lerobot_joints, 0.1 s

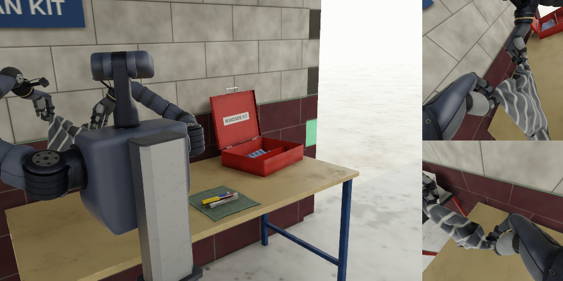R joints 86 38 -51 93 85 -88 64, 566 -100 413, -21 54 -81, 97 5 -22, 0, tips 16 40 125, 22 49 125, 8 48 126, -13 47 121, -28 49 109. L joints 114 38 -83 89 102 -62 9, 580 68 473, 15 -16 -98, -66 72 -22, 0, tips 17 -44 122, 21 -59 126, 4 -56 124, -12 -52 122, -28 -54 109. Torso joints 731. Base. Camera -832 429 697, 74 -62 -25, -65 -76 -4
{"right_j1.pos": 86.1, "right_j2.pos": 37.6, "right_j3.pos": -51.5, "right_j4.pos": 93.2, "right_j5.pos": 84.8, "right_j6.pos": -87.9, "right_j7.pos": 64.5, "right_grip.pos": 0, "right_thumb_x.pos": 15.9, "right_thumb_y.pos": 39.7, "right_thumb_z.pos": 125.0, "right_index_x.pos": 21.6, "right_index_y.pos": 48.7, "right_index_z.pos": 125.2, "right_middle_x.pos": 7.8, "right_middle_y.pos": 47.9, "right_middle_z.pos": 126.0, "right_ring_x.pos": -12.7, "right_ring_y.pos": 46.9, "right_ring_z.pos": 121.5, "right_little_x.pos": -27.7, "right_little_y.pos": 48.7, "right_little_z.pos": 109.5, "left_j1.pos": 113.9, "left_j2.pos": 38.1, "left_j3.pos": -83.3, "left_j4.pos": 89.5, "left_j5.pos": 102.3, "left_j6.pos": -61.8, "left_j7.pos": 9.2, "left_grip.pos": 0, "left_thumb_x.pos": 16.9, "left_thumb_y.pos": -44.4, "left_thumb_z.pos": 122.2, "left_index_x.pos": 20.7, "left_index_y.pos": -59.0, "left_index_z.pos": 125.7, "left_middle_x.pos": 4.2, "left_middle_y.pos": -56.3, "left_middle_z.pos": 124.5, "left_ring_x.pos": -12.3, "left_ring_y.pos": -51.7, "left_ring_z.pos": 122.0, "left_little_x.pos": -27.7, "left_little_y.pos": -53.8, "left_little_z.pos": 109.3, "t1.pos": 730.6, "forward.pos": 0.0, "left.pos": 0.0, "turn_left.pos": 0.0}

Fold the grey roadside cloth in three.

{"right_j1.pos": 86.9, "right_j2.pos": 38.7, "right_j3.pos": -51.3, "right_j4.pos": 94.9, "right_j5.pos": 82.1, "right_j6.pos": -86.8, "right_j7.pos": 62.1, "right_grip.pos": 0, "right_thumb_x.pos": 19.1, "right_thumb_y.pos": 73.3, "right_thumb_z.pos": 108.4, "right_index_x.pos": 19.2, "right_index_y.pos": 31.2, "right_index_z.pos": 116.6, "right_middle_x.pos": 5.3, "right_middle_y.pos": 38.7, "right_middle_z.pos": 120.7, "right_ring_x.pos": -12.7, "right_ring_y.pos": 46.8, "right_ring_z.pos": 121.5, "right_little_x.pos": -27.6, "right_little_y.pos": 49.0, "right_little_z.pos": 109.4, "left_j1.pos": 115.2, "left_j2.pos": 37.8, "left_j3.pos": -85.2, "left_j4.pos": 91.0, "left_j5.pos": 97.5, "left_j6.pos": -60.7, "left_j7.pos": 17.1, "left_grip.pos": 0, "left_thumb_x.pos": 18.9, "left_thumb_y.pos": -66.7, "left_thumb_z.pos": 110.8, "left_index_x.pos": 19.8, "left_index_y.pos": -40.8, "left_index_z.pos": 118.4, "left_middle_x.pos": 4.6, "left_middle_y.pos": -49.1, "left_middle_z.pos": 121.1, "left_ring_x.pos": -12.4, "left_ring_y.pos": -51.6, "left_ring_z.pos": 122.1, "left_little_x.pos": -27.6, "left_little_y.pos": -53.8, "left_little_z.pos": 109.3, "t1.pos": 730.6, "forward.pos": 0.0, "left.pos": 0.0, "turn_left.pos": 0.0}
